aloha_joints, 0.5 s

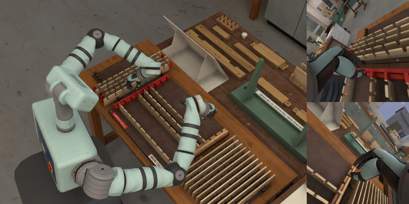R joints 70 26 -31 80 69 -106 68, 633 -81 151, 0 0 -100, 99 17 -1, 20, tips 12 24 105, 18 56 106, 3 56 105. L joints 98 59 -100 95 -120 131 -38, 440 283 87, -2 0 -100, 76 -65 -1, 13, tips 13 -27 104, 18 -52 106, 3 -52 105. Torso joints 250. Base. Camera -51 -904 1585, 28 55 -78, 89 -46 0
[1.709, 1.038, -1.748, 1.651, -2.086, 2.290, -0.656, 0.16, 0.013, -0.027, 0.104, 0.018, -0.052, 0.106, 0.003, -0.052, 0.105, 1.227, 0.455, -0.549, 1.392, 1.209, -1.856, 1.181, 0.24, 0.012, 0.024, 0.105, 0.018, 0.056, 0.106, 0.003, 0.056, 0.105, 0.250, 0.000, 0.000, 0.000]

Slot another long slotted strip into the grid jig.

[1.766, 1.202, -1.892, 1.692, -2.277, 2.132, -1.058, 0.16, 0.013, -0.026, 0.104, 0.018, -0.052, 0.105, 0.003, -0.052, 0.105, 1.226, 0.457, -0.549, 1.398, 1.205, -1.855, 1.184, 0.25, 0.012, 0.024, 0.105, 0.018, 0.056, 0.106, 0.003, 0.056, 0.105, 0.249, 0.000, 0.000, 0.000]
